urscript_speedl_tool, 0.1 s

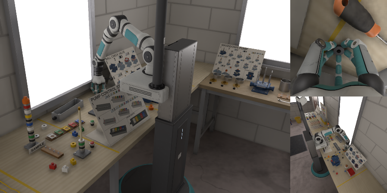R -324 949 2009, 0 100 0, -76 0 -65, 32, tips 0 -23 147, 23 -7 147, 14 20 147, -14 20 147, -23 -8 147. Base. Camera 1744, 2 43 90, 100 -4 0

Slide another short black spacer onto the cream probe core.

speedl(in_tool([0.000, 0.000, 0.000, 0.00, 0.00, 0.00]), a=5)
rq_move(233)
set_thumb([0.000, 0.017, 0.000])
set_index([-0.014, 0.003, 0.000])
set_middle([-0.009, -0.022, 0.000])
set_ring([0.009, -0.012, 0.001])
set_little([0.015, 0.004, 0.001])
set_base([0.000, 0.000, 0.00])
